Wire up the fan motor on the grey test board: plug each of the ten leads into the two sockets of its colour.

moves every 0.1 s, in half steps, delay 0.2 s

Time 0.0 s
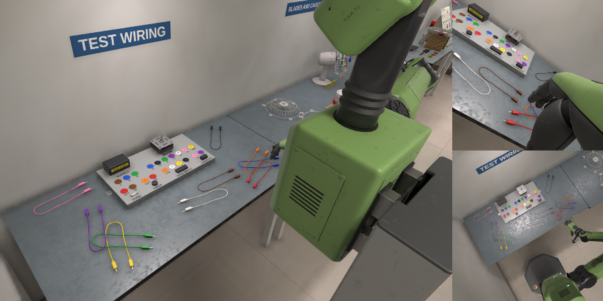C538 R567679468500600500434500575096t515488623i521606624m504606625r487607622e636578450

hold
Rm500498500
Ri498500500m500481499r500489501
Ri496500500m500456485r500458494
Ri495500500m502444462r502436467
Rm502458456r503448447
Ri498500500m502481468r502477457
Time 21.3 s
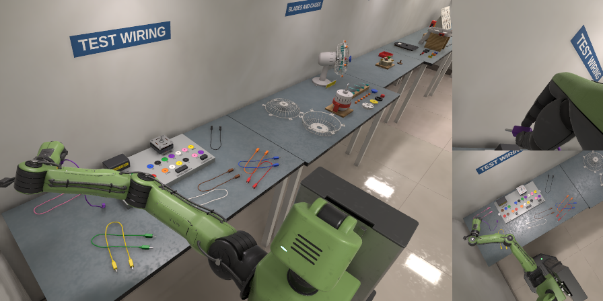C538 R375666440496583556480445581001t516535624i516557626m506546563r490543556e448667413

R517414430529462482500
R515438421529464484500t501514495i502487495
R514462417526466486500t502517494i503484494
R512484425521472489500t502519493i503482492
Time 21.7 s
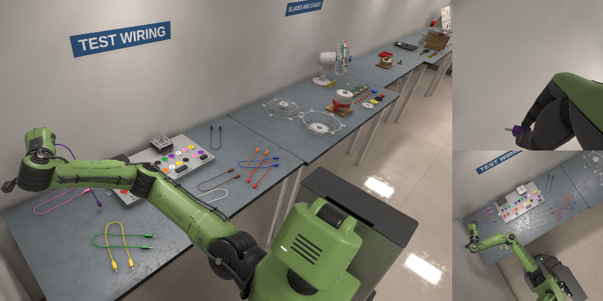C538 R378644428490570571451435558001t516535624i516557625m506546563r490543556e451659416

R511496441515478491500t502522492i504479491
R506502468508488494500t502520493i504481492
R502502490t501512496i502488496
hold
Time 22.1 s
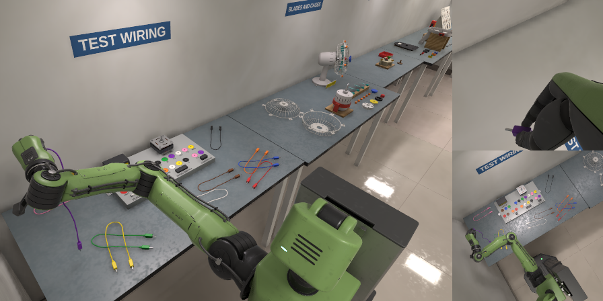C538 R381639412479559578435432534001t516535624i516556625m506546563r490543556e451659416

Ri496487495
Rt503511496i500487495
hold
hold
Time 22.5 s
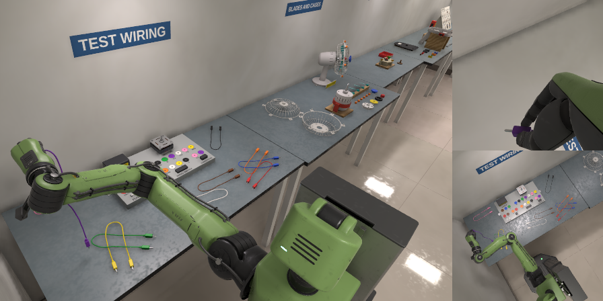C538 R381639411478558578434432532001t515535624i516557626m506545563r490543556e451659416

hold
hold
hold
hold
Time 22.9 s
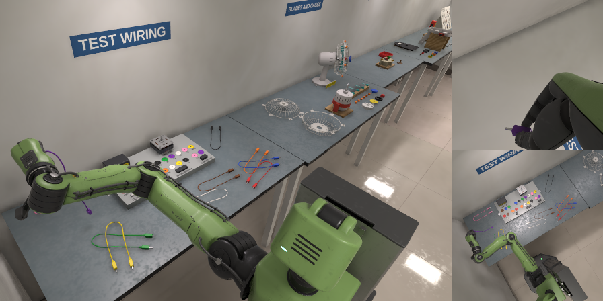C538 R381639411479558578434432532001t517535624i516557625m506545563r490543556e451659416

B500500493
B500500481
R501498502 B500500468
B500500456
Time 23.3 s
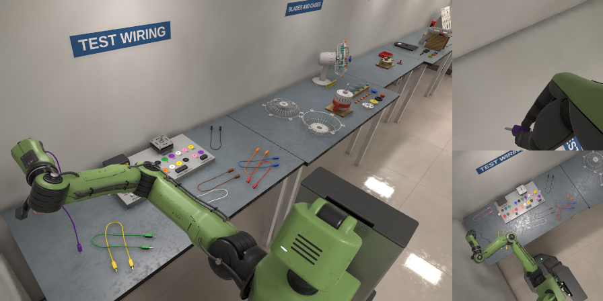C538 R381639412479558578434432533001t517535624i516557625m506545563r490543556e451659417

R501498502 B500500447
B500500439
B500500432
Rt500512496 B500500427
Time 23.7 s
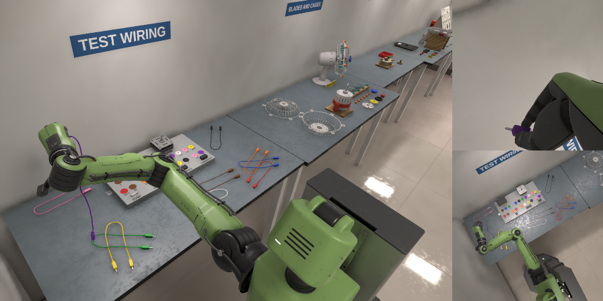C538 R391639434489558580439432541001t517535624i516557625m506545563r490543556e462659430

B500500426
R502498500 B500500425
B500500426
B500500430
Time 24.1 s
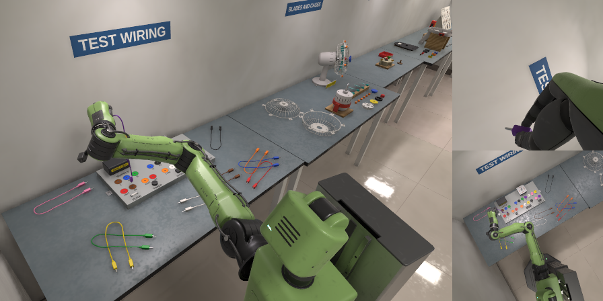C538 R415639468507559581449433553001t517535624i516557625m506545563r490543556e482659449

R500500498 B500500438
B500500445
B500500454
R500500498 B500500466
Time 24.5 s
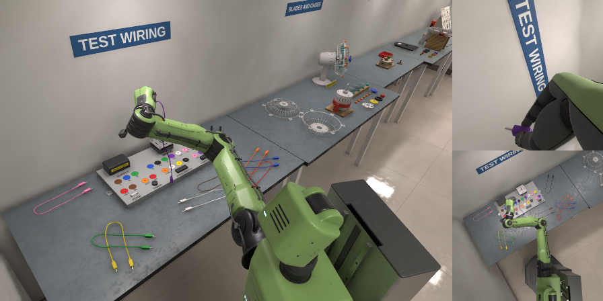C538 R445639496524559577461433563001t517535624i516557625m506545563r490543556e506659462

B500500478
R499500498 B500500490
R497500497
hold
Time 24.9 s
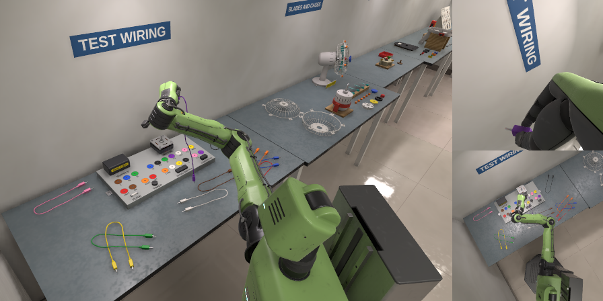C538 R463639508532559574469433567001t517535624i516557625m506545563r490543556e520659467

R500500498
hold
hold
Rt499512496
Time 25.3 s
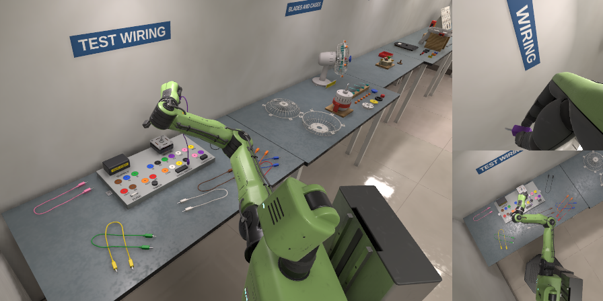C538 R463639508533558574469432567001t517535624i516557625m506545563r490543556e520659467

hold
hold
hold
hold
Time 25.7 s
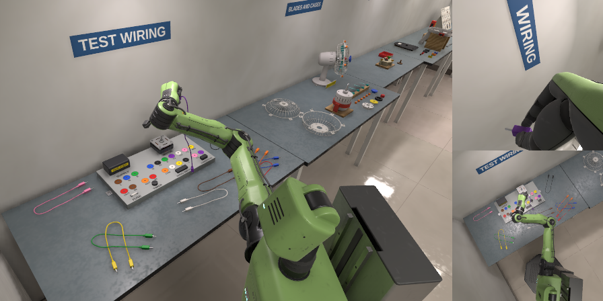C538 R463639508533558574469432567001t516535624i516557625m506545563r490543556e520659467

hold
hold
hold
hold
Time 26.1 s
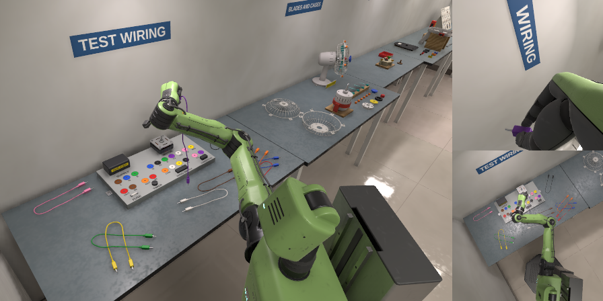C538 R463639508533558574469432567001t516535624i516557625m506545563r490543556e520659467

hold
hold
R499500498500498498500
R493498488503494488500
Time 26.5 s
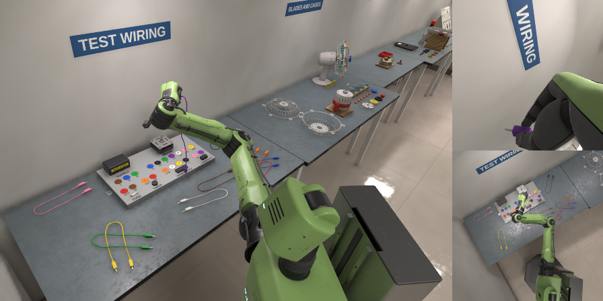C538 R463639508533558574469432567001t516535624i516557625m506545563r490543556e520659467

R488496474505488479500
R483496459511482466500
R479496445515478456500
R478496433518476453500
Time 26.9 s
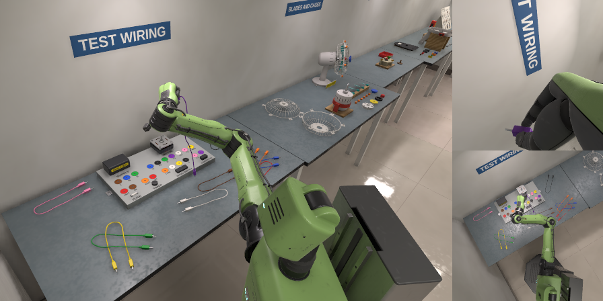C538 R462638505534554577460434564001t516535624i516557625m506545563r490543556e520659467

R479498425520474453500
R483502420522472454500t501513496i503486494
R484510414523472456500t501516495i503483493
R483524409523470456500t501519494i503481492
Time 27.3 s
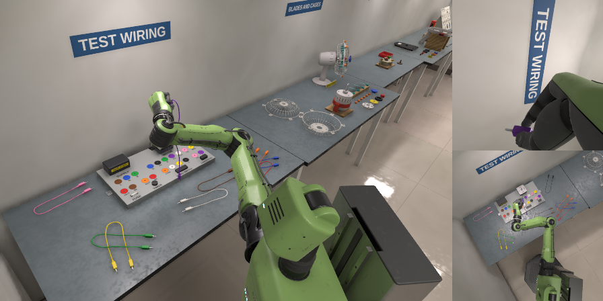C538 R457637491533531589429446545001t516535624i516557625m506545563r490543556e521658467

R482540413521470458500t502522492i504479491
R480566437512478462500t502524490i505477489
R481586470502490466500t502526489i505474487
R483600510495504470500
